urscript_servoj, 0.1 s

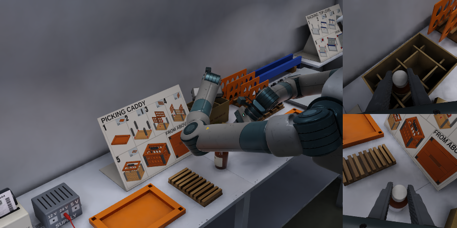R joints 59 25 -79 133 -147 80 52, 502 59 109, 45 49 -75, 74 -68 0, 33. L joints 64 5 -66 80 -138 67 28, 762 -146 116, 50 -41 -76, -63 -78 1, 33. Torso joints 760. Base. Camera -241 1135 985, 60 -63 -49, -74 -67 -3
servoj([1.0296, 0.4413, -1.3831, 2.3176, -2.5576, 1.3986, 0.9123]) # right
rq_move(189) # right
servoj([1.1203, 0.0928, -1.1575, 1.3892, -2.4088, 1.1710, 0.4856]) # left
rq_move(190) # left
set_torso([0.760])
set_base([0.000, 0.000, 0.0000])

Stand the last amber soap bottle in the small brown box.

servoj([1.0302, 0.4400, -1.3847, 2.3166, -2.5563, 1.4012, 0.9121]) # right
rq_move(209) # right
servoj([1.1120, 0.0942, -1.1612, 1.3881, -2.4153, 1.1622, 0.4853]) # left
rq_move(254) # left
set_base([0.000, 0.000, 0.0002])
